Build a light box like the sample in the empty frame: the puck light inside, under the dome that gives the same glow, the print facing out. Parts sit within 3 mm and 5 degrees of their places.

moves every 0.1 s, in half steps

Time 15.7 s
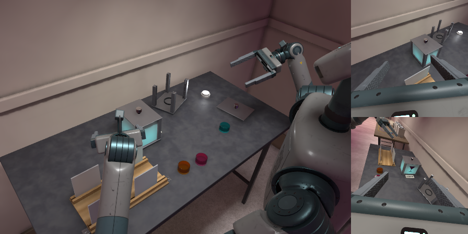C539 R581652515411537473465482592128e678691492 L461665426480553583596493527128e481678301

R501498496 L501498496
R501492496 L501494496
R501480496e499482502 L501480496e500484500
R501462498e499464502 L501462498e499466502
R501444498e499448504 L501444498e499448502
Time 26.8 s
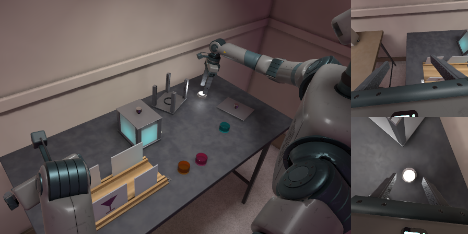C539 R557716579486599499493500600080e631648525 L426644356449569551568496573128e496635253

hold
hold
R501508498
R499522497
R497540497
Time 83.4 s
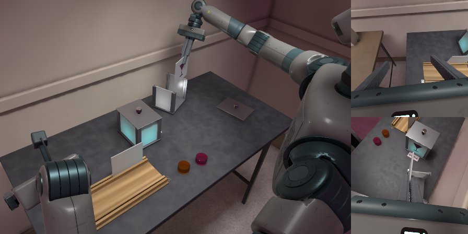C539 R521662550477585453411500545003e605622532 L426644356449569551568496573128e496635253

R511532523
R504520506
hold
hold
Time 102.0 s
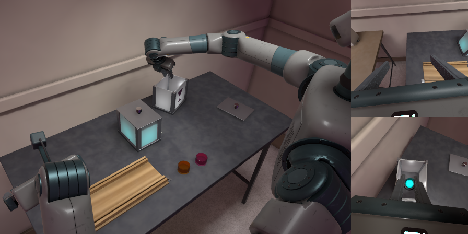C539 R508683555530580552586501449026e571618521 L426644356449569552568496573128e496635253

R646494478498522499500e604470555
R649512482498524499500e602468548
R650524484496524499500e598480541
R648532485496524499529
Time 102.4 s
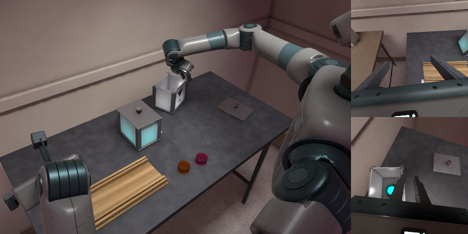C539 R532685552535581547579501439026e589614530 L426644356449569552568496573128e496635253

R647536487496524499500
R647540489498522499500
R646540491498522499500
R644542490498522499500
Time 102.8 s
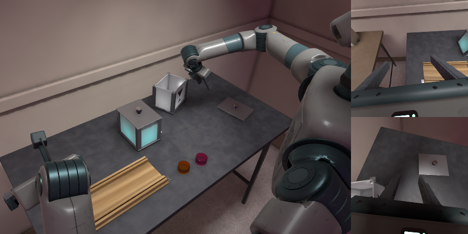C539 R556692551541581542571501429055e608615534 L426644356449569552568496573128e495635253

R642544490498520499500
R640548491498520499500
R637554492498520499500e599500501
R632558495498520499500e589496498
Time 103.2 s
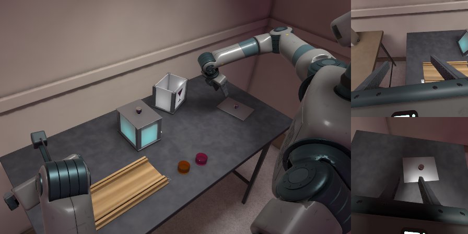C539 R579700549545581536562500422055e626616535 L426644356449569551568496573128e495635253

R619564497497516501500
R603568500497514501500
R573560503
R546546502
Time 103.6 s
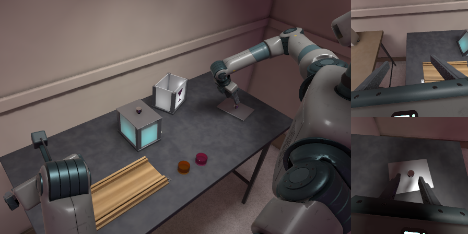C539 R595711550547582532556500417055e638616534 L426644356449569551568496573128e495635253

R521526501500502500500
hold
R504502499
hold
hold
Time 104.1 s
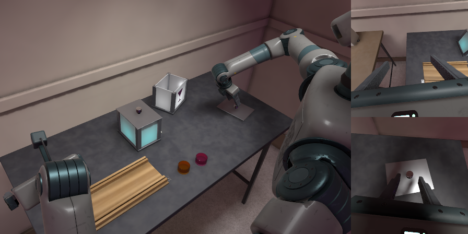C539 R597714550548582532556500417055e639617534 L426644356449569551568496573128e495635253

hold
hold
R499498497
hold
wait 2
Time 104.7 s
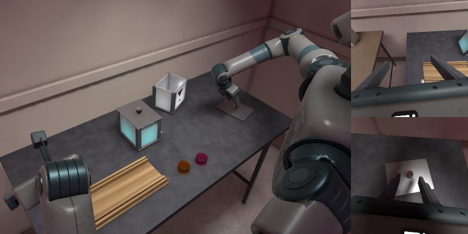C539 R596714550548582532556500417055e639617534 L426644356449569551568496573128e495635253

hold
R508508502
R516520508
R527538515
R532548519
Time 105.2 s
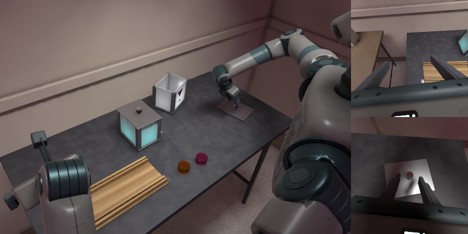C539 R598717551548582532556500417055e640618534 L426644356449569551568496573128e495635253

R529544516
R522532511
R513516506
hold
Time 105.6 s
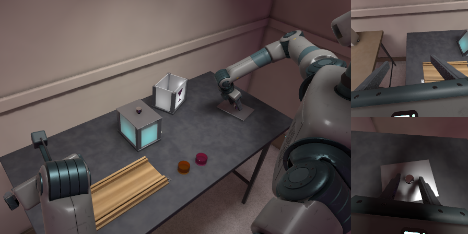C539 R602723553548582532556500417055e640620534 L426644356449569551568496573128e495635253

hold
hold
R501498498500500500460
R501498498500500500460
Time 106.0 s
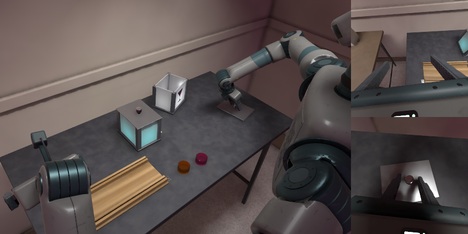C539 R602723553548582532556500417034e641620533 L426644356449569551568496573128e495635253

R501498498500500500460
R501498498502500501475
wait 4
R503486499
R500468500
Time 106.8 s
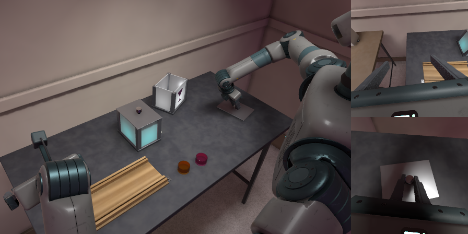C539 R602723553548582532556500417025e641620533 L426644356449569551568496573128e495635253

R496436501500496500500
R487406500500492500500
R468384500500482500500
R453376503500474500500
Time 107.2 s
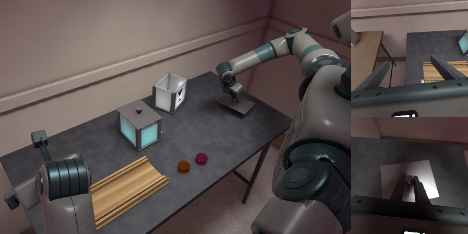C539 R600710554546582534560500420025e645615533 L426644356449569551568496573128e495635253

R433382505500464500500
R424396509501458498500e481476506
R415416508501452498500
R411430507503452499500
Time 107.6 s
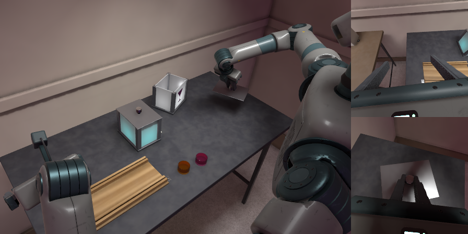C539 R586691555535582545579500438025e642610534 L426644356449569551568496573128e495635253

R412444505502450501500
R411452507502452501500
R412458505500450500500
R410464504500452500500
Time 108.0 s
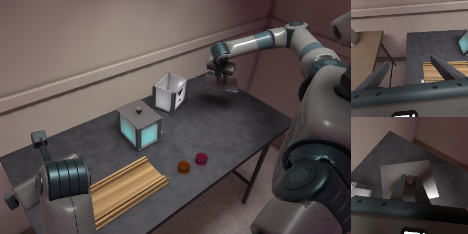C539 R573684556523582553591500460025e639610535 L426644356449569551568496573128e495635253

R410468504500450500500
R408470504500452500500
R410474504500452500500e473492504
R411476502501452503500e472488503
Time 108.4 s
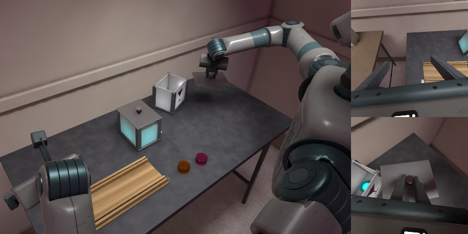C539 R557680557508582557599499487025e634609536 L426644356449569551568496573128e495635253

R411480502501450503500e474490502
R411480500502450501500
R411480500500450500500
R410482500500450500500
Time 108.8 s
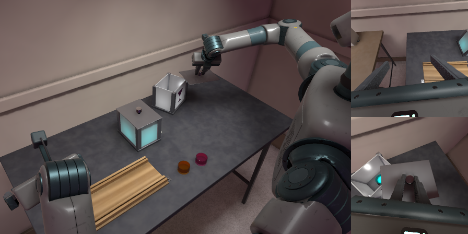C539 R542677558491582557599500516025e631608536 L426644356449569551568496573128e495635253

R410486500499452502500
R412488499501452503500
R412490499501452503500
R413494497502450501500
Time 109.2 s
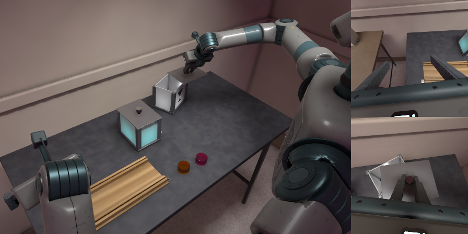C539 R527676558476582552590500543025e627608536 L426644356449569551568496573128e495635253

R413500497500450500500
R417510498500452500500e466504500
R427526497499460502500e465506499
R444540496501468503500e469512498
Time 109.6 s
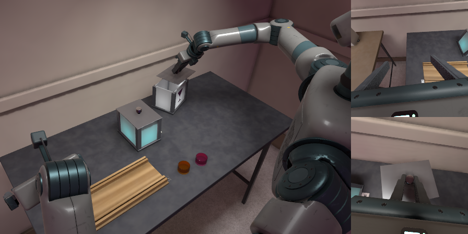C539 R511678558461582542574500568025e621609536 L426644356449569551568496573128e495635253

R468540496e475514498
R486534498502490501500
R499518497
hold
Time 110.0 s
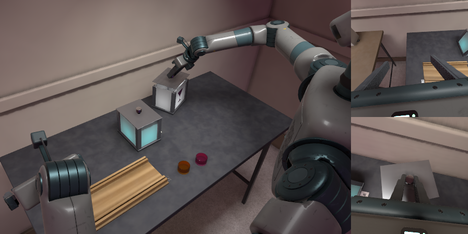C539 R508684558458582540569500572025e619610536 L426644356449569551568496573128e495635253

R503500499
hold
hold
hold
R503502499
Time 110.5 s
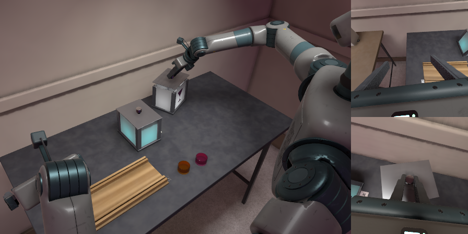C539 R508684558458582540569500572025e619610536 L426644356449569551568496573128e495635253

R503506497
R503512497498502499500
R503514499
R503514499
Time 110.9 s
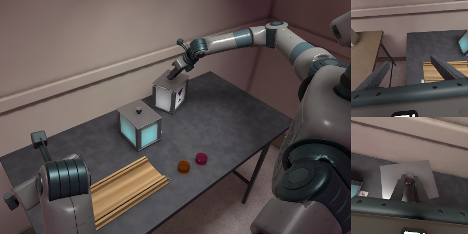C539 R508687558459582540570500572025e619611536 L426644356449569551568496573128e495635253

R501514498
R501512496
R501510496
hold
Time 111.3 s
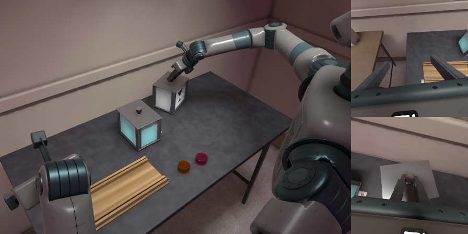C539 R508689558459582540570500572025e618612536 L426644356449569551568496573128e495635253

R503500499
R503498499
hold
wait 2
R503498499499500502525
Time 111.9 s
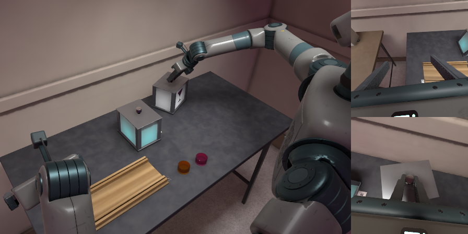C539 R508690558459582540570500572025e618613536 L426644356449569551568496573128e495635253

hold
hold
hold
hold
hold
